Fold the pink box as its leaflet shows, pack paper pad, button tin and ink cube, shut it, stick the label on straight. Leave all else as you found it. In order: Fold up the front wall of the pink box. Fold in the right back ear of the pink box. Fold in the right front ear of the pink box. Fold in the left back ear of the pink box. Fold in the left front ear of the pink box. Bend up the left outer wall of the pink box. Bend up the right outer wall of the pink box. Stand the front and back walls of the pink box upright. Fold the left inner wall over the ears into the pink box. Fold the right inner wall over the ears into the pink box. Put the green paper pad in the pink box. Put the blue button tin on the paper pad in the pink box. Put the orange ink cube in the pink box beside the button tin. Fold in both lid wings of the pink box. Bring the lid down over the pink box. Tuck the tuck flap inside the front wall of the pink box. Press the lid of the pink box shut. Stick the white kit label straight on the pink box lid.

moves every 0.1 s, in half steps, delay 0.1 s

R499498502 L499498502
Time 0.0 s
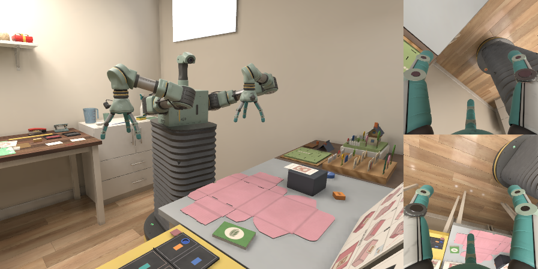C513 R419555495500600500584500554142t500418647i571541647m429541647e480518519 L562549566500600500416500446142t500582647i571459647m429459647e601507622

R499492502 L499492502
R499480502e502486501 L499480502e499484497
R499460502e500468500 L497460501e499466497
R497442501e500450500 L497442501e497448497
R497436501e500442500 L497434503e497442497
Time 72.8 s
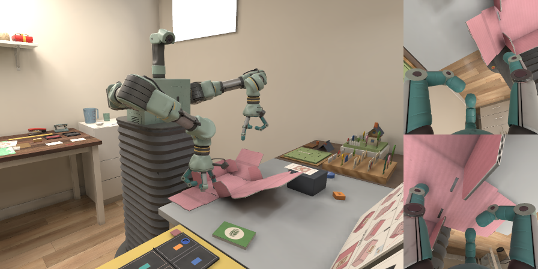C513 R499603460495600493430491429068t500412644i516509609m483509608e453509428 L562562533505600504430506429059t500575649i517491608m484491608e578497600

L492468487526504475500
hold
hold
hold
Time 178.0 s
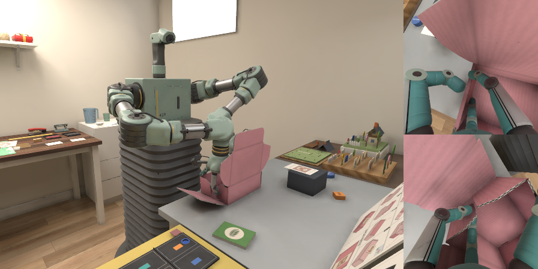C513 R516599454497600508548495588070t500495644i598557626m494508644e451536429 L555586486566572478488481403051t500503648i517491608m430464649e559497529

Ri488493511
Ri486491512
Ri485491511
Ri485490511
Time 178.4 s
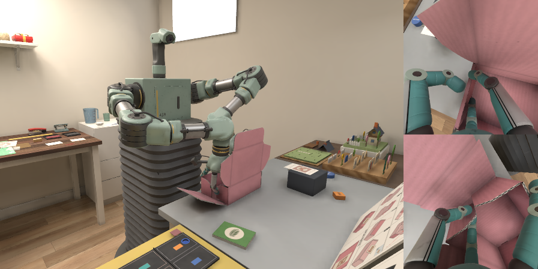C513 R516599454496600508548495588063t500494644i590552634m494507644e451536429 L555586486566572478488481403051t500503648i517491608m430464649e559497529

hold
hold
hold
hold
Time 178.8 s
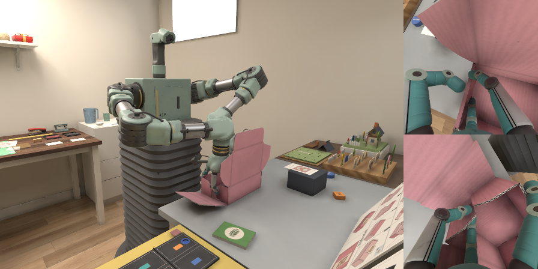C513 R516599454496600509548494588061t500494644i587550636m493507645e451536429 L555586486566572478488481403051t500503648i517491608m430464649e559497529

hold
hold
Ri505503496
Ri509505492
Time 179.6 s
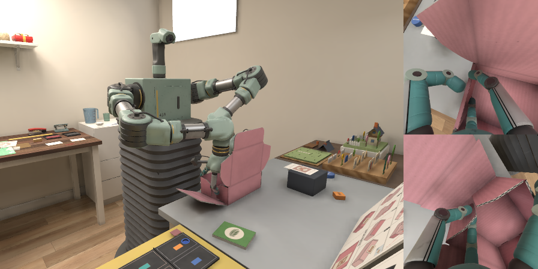C513 R516599454497600508548495588068t500494644i596555628m494507644e451536429 L555586486566572478488481403051t500503648i517491608m430463649e559497529

Ri497499502m505492496
hold
Ri499499501
hold
Ri499499502
Ri499499502
Ri498498503
Ri496498504
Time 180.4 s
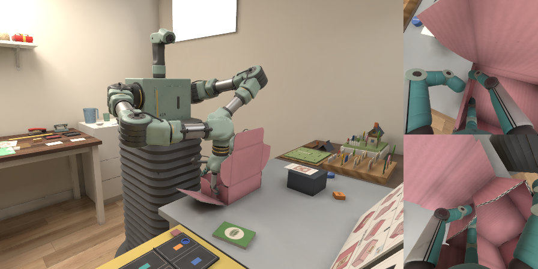C513 R516599454496600508548495588067t500494644i595554630m494507644e451536429 L555586486566572478488481403051t500503648i517491608m430463649e559497529

hold
hold
R498500499
hold
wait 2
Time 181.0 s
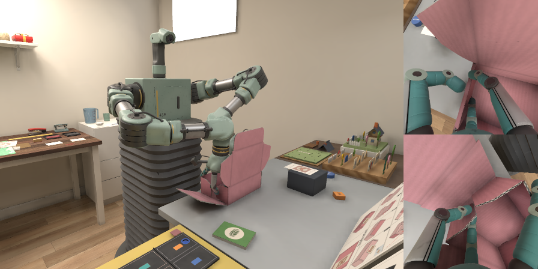C513 R516599454496600508548495588066t500494644i594554631m494507644e451536429 L555586486566572478488481403051t500503648i517491608m430463649e559497529

Ri496498503
Ri494497505
Ri493496506
Ri493495506
Ri493495506
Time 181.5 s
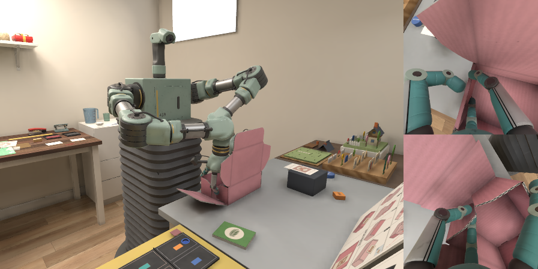C513 R516599454496600508548495588065t500494644i591553633m494507644e451536429 L555586486566572478488481403051t500503648i517491608m430463649e559497529

hold
hold
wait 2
L503504503503504503500
L505510504507506509500
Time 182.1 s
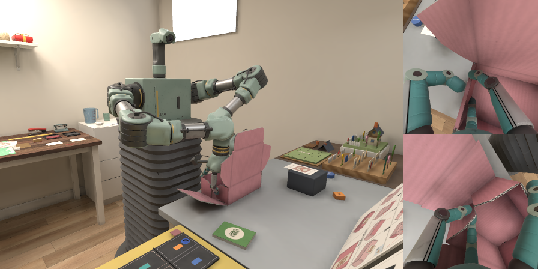C513 R516599454496600509548494588063t500494644i589552634m494507644e451536429 L555586486566572478488481403051t500503648i517491608m430463649e559497529

L504518506509510511500
R499502502 L504522506509510510500
L504522508508508507500t500499500
L506518508t500497499m499498499
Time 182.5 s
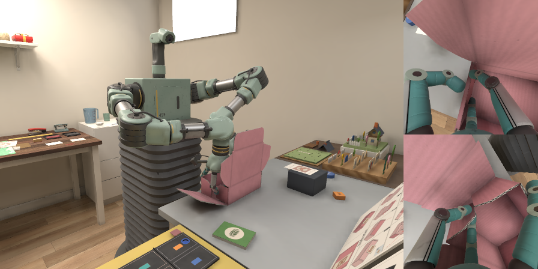C513 R516599454496600508548494588063t500494644i589552635m493507645e451536429 L555587486562575477485483403052t500505649i517491608m431464649e562498531

R500502500 Lt500498500m500499500
hold
L502500505500500500500
Lt500498499
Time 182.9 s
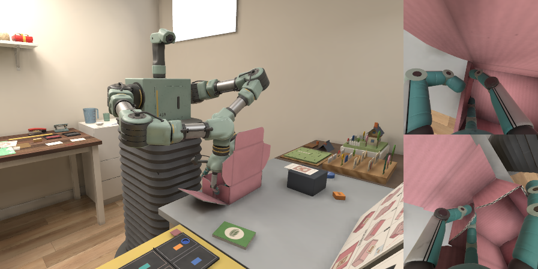C513 R516599454496600508548495588063t500494644i589552635m493507645e451536429 L555590486560577478483485403052t500505650i517491608m431463649e563499532

hold
Lm500499500
L501498503
L495488496497502508500
L490476492495500515500
L489462494490490524500
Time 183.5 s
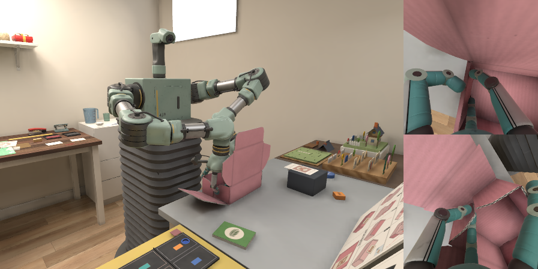C513 R516599454496600508548495588063t500494644i589552635m493507645e451536429 L555589486558578477483485403052t500504649i517491608m431462649e563499532

L490454503485476531500
L496456511484464539500
L498462518486458546500
L501472522489452549500
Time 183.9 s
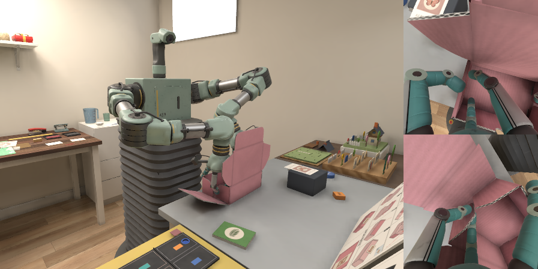C513 R516599454496600508548495588063t500493644i589552635m493507645e451536429 L553583486547585478498476403051t500503649i517491608m431462649e568497540

L501478522489446549500
L497484520492440546500
L495488520494438540500
L492492516496434535500
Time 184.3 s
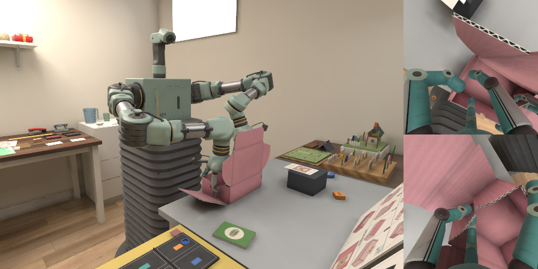C513 R516599454496600508548495588063t500494644i589551635m493507645e451536429 L553581490529594484533475409051t500503648i517491608m431462649e574501552

L491496514500432530500
L492498512501430528500
L492500512503428527500
L492500512502428524500
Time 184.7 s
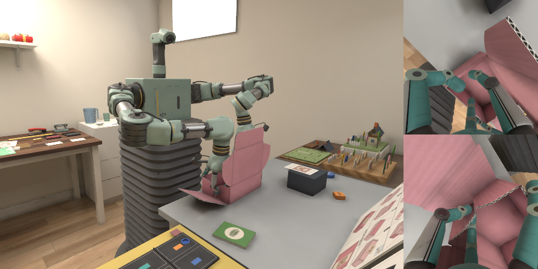C513 R516599454496600508548495588063t500494644i589551635m493507645e451536429 L552580492517598492567483428051t500503648i517491608m431462649e576506555

L489502513503428522500
L489502513503428522500e506528508
L490502511503432522500e505524510
L493500508503450516500e504518508
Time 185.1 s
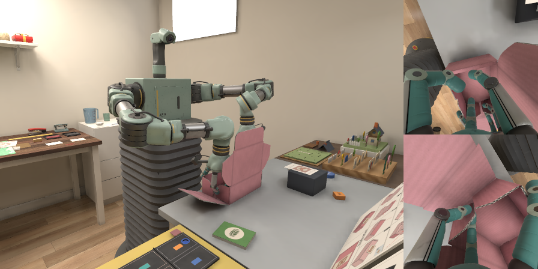C513 R516599454496600508548495588063t500493644i589551635m493507645e451536429 L550581494506600499591494459051t500503648i517491608m431462649e577510557

hold
hold
hold
hold
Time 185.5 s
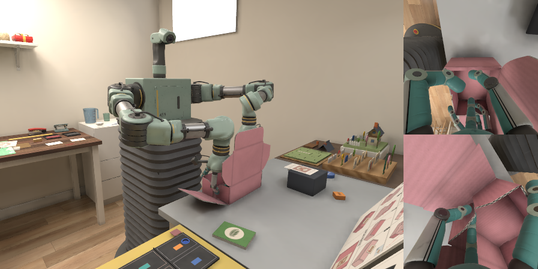C513 R516599454496600508548495588063t500494644i589551635m494507645e451536429 L550581495500600500597500475051t500503648i517491608m431462649e578512558

hold
L496512501
L496526501
L494534500
L496532501
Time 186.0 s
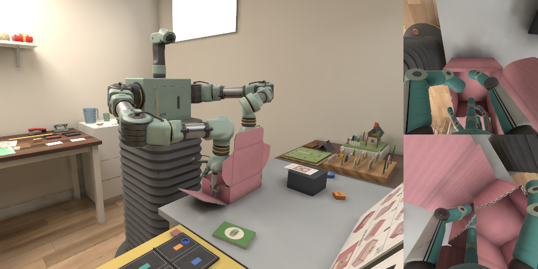C513 R516599454496600508548495588063t500494644i589551635m494507645e451536429 L549584495500600500597500475051t500503648i517491608m431462649e578514558

L496528501
L497526501
L497532503
L494536504501500503500
